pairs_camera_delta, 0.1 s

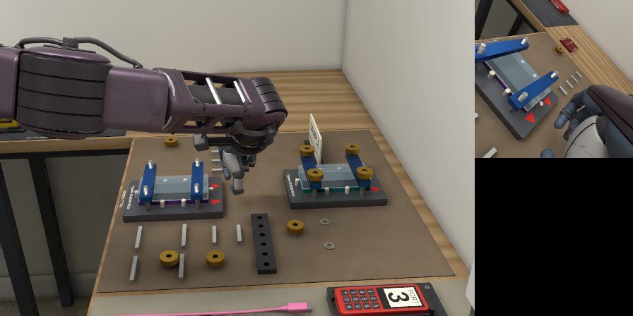R -10 45 895, 0 88 47, -25 -46 85, 15, tips 13 20 91, 14 59 91, 5 37 63, -9 34 56, -18 33 50. Base. Camera 537, -2 -88 -48

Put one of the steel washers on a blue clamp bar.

position x=+21 y=+7 z=-8 rotation rx=+0.5 ry=+9.8 rz=+4.9 grip=+1 thumb thumb_x=+0 thumb_y=+0 thumb_z=+0 index index_x=+0 index_y=-1 index_z=+0 middle middle_x=+0 middle_y=-1 middle_z=+0 ring ring_x=+0 ring_y=+0 ring_z=+0 little little_x=+0 little_y=+0 little_z=+0 | base forward=+0 left=+0 turn_left=+0.0
